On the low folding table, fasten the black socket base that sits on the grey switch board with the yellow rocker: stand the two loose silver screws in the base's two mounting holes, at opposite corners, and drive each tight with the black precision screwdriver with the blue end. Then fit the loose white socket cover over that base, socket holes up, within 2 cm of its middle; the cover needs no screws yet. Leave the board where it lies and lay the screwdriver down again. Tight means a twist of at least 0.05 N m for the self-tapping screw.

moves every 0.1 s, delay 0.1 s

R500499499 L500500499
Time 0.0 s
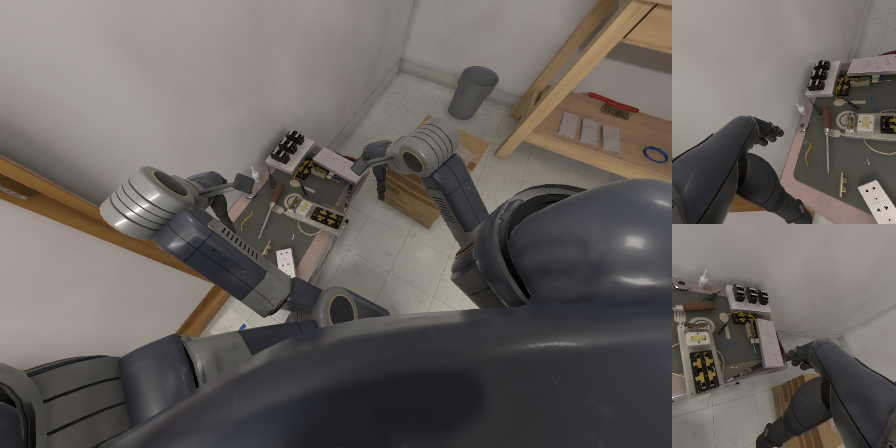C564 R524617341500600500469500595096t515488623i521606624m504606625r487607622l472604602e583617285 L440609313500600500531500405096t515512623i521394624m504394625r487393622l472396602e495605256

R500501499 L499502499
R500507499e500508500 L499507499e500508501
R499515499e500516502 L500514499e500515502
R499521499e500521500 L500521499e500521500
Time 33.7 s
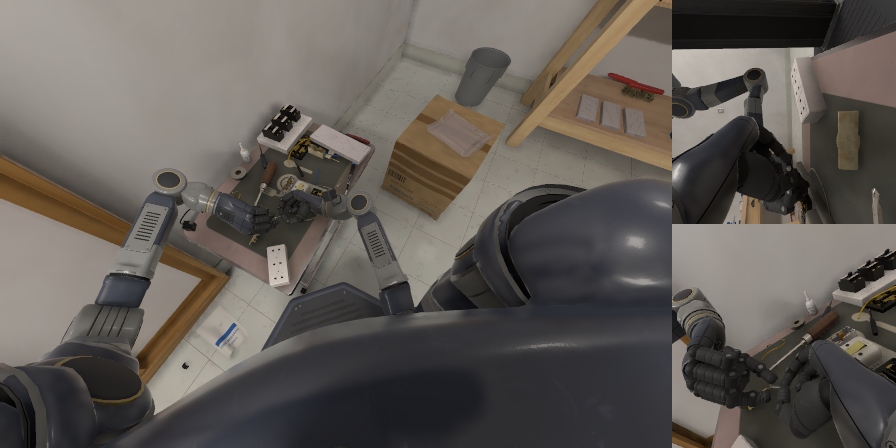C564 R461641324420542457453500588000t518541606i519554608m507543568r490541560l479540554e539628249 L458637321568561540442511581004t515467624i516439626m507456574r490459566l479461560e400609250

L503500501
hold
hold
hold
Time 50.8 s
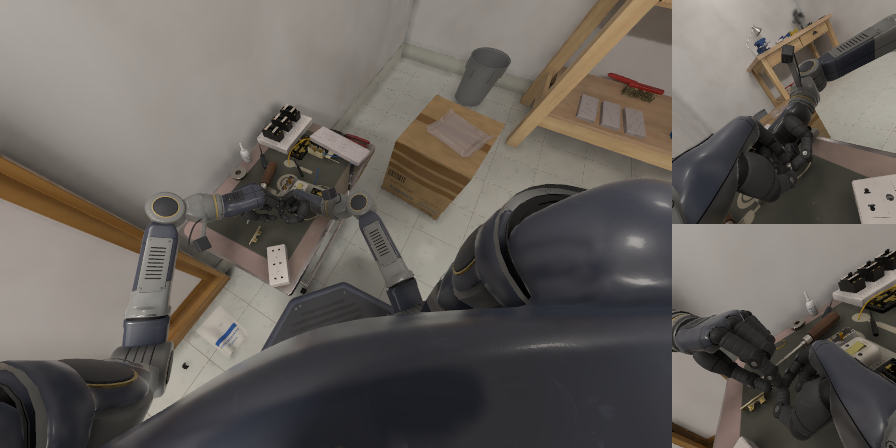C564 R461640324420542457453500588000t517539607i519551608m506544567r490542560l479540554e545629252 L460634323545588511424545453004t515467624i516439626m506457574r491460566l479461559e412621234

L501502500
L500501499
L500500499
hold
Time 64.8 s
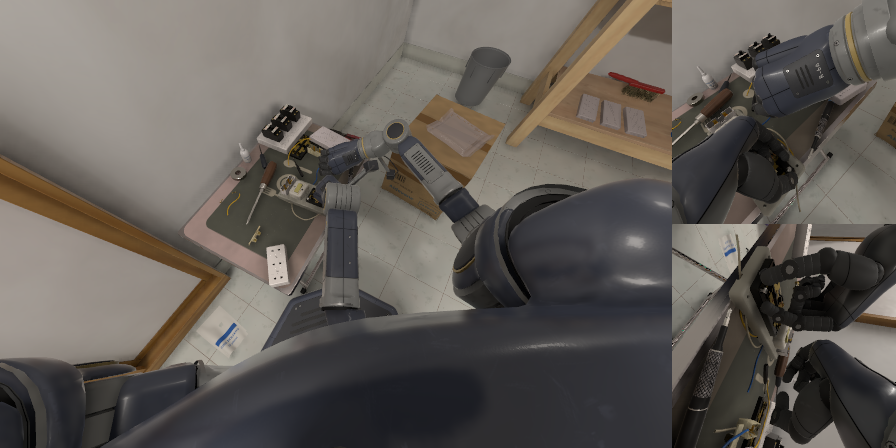C564 R492639372443559557429500429004t517533606i518561608m506543574r490541566l478539559e579611299 L504644343531593517562494422007t515468625i515435625m506456571r490459563l478461558e505601234

Li501504501r500500502l500500501
Li501505501m500500502
Li500504500
Li500503500r500501501
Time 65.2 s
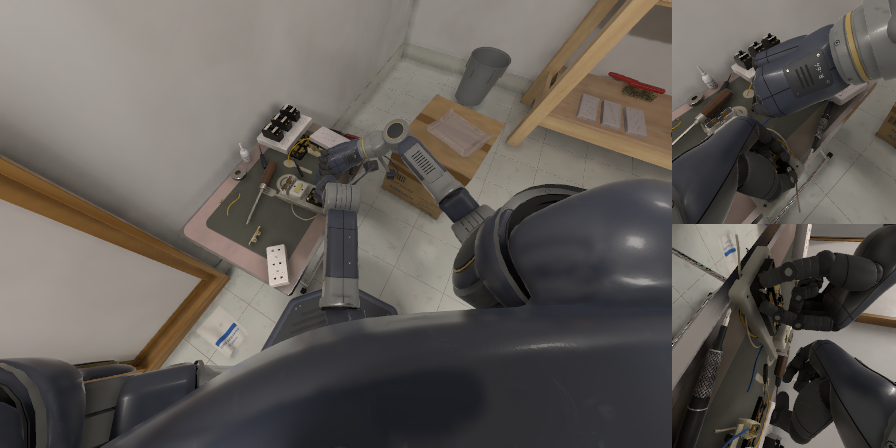C564 R493638372443559557429500429004t517533606i518561608m506543574r490541566l478539559e579611299 L504644343531593517562494422004t515467625i516439626m506456574r490459565l478461559e505601234

Li500503499e494507501
Lr500501501e485517502
Li500500499e480521504
Li500498500e479521505
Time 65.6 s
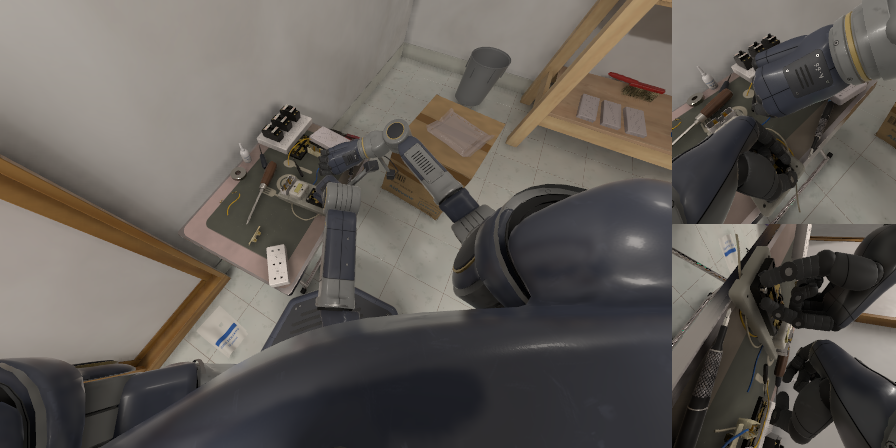C564 R493639372443559557429500429004t517533606i518561608m506543574r490541566l478539559e579611299 L504644343531593518562494422003t515467625i516441625m506456574r490460566l478461559e500607235

Re502497502 Le478519506
Le478517507
Le479515508
Rt500499501i499501500 Le480514508
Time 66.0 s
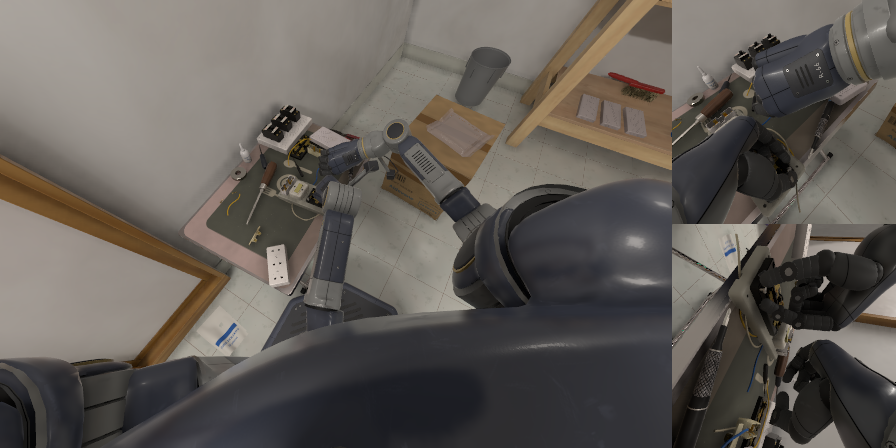C564 R493639372443559557429500429004t517533606i518561608m506543574r490541566l478539559e580610300 L504644343531593518563494422004t515467625i516440625m506456574r490460566l478461559e490615238

R501497499t500493501i499506499 L499497499
R504494498 L499495499
R509492496495504499500i499504500 L500491499
R513491495488511496500t500499499 L498487498
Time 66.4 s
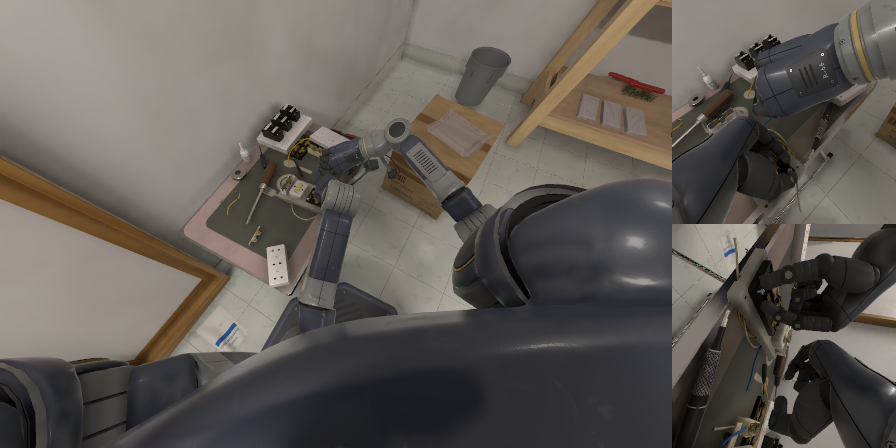C564 R495637371445561557427498431014t517526607i517567607m506543574r490541566l478539559e582610299 L504642343531593518562494422004t515467625i516440625m506456574r490460566l478461559e488617239

R515492494480518493500 L492483493
R517495494474524491500e514487504 L483481486
R517497494471527490500e514483508 L474483480501500500500
R517497495469528490500e511482512 L466489476502501499500
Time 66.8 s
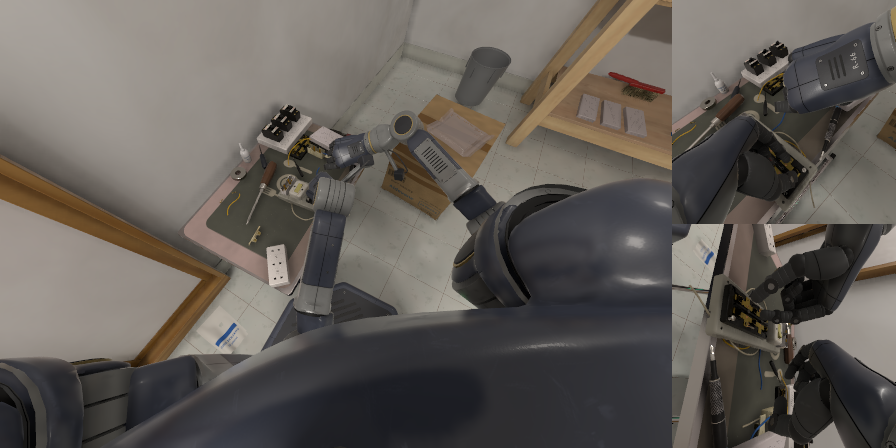C564 R503636368472585544408489462014t517526606i517567608m506543574r490541566l478539559e587605300 L497635338531593518563494422004t515467625i516440625m506456574r490460566l478461559e486618236

R516499496470528491500e507483514 L460496472502501499500
R514502497473526491500 L456499470502501500500e453522480
R510507498478520493500 L457499472502501500500e444519482
R504512499485513495500 L461499475502501499500e437515485
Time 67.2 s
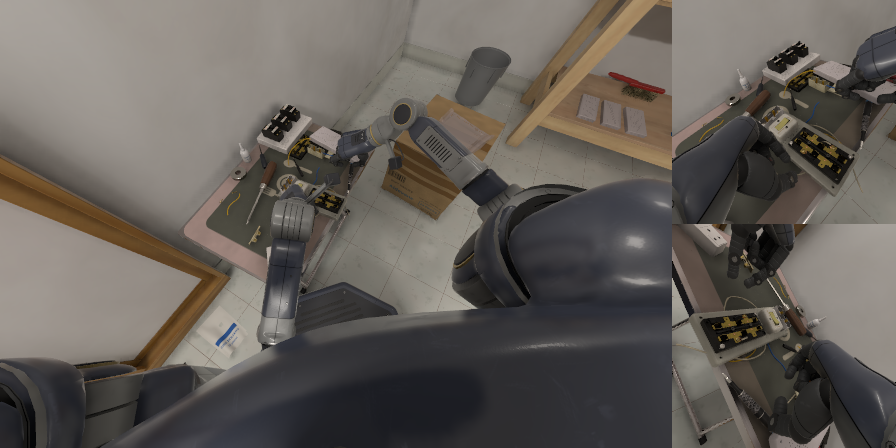C564 R510638366495599512400494502014t517526606i517567608m506543574r490541566l478539559e589599306 L479634326532592521561497421004t515467625i516440625m506456574r490460566l478461559e466627227

R500515500490509496500 L465499477502501499500
R500513500494507497500 L466498479503501500500e412501495
R500510500496505499500 L466498479502502500500e415490492
R499506500497502499500 L467494480501509502500e434484486
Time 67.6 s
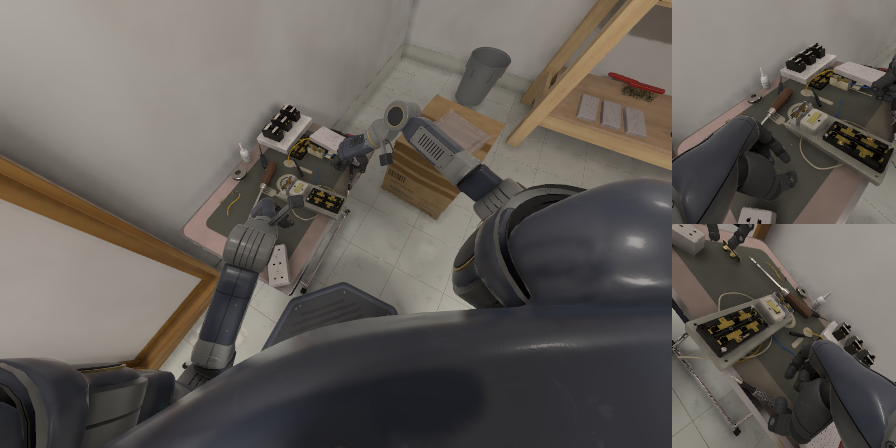C564 R511643366500600501401499514014t517526606i517567608m506543574r490541566l478539559e588599307 L464633316533591525560500420004t515467625i516440625m506456574r490460566l478461559e430627223

L470484485500521507500e455484488
R500499499500500500500 L473475491500531511500e468486497
L476470494501535512500e466484510
L479468496501537512500e454476520
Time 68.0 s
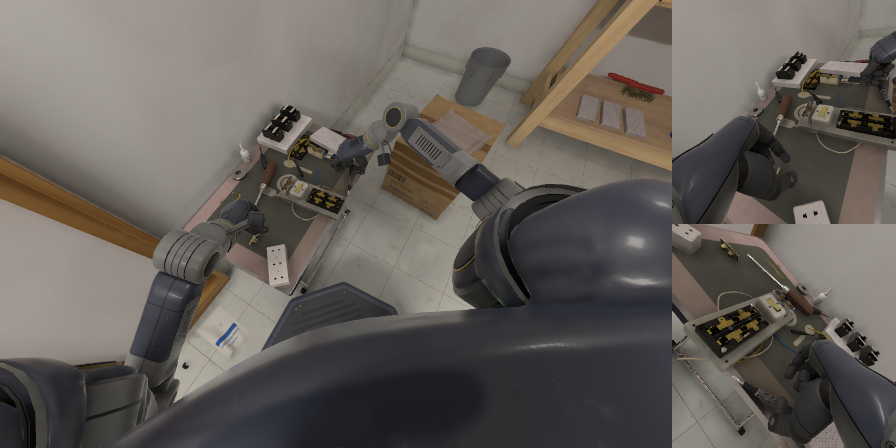C564 R511644366500600500401500514014t517526606i517567608m506543574r490541566l478539559e587599308 L452623311527595513522506403004t515467625i516440625m506456574r490460566l478461559e411620222

L480466497500540513500e445464524
L479464497501541513500e446454524
L478464496501542514500e453452523
L480466496501539513500e465456522
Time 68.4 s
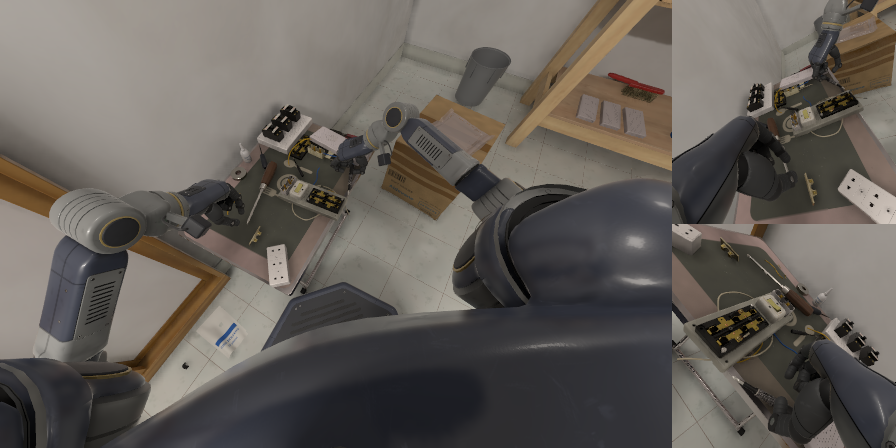C564 R511644366500600500401500514014t517526606i517567608m506543574r490541566l478539559e587599308 L442608310510600501460505409004t515467625i516440625m506456574r490460566l478461559e389602233

L485473497500530509500e479467517
L491484497500519505500e490480511
L496493498500509502500
hold
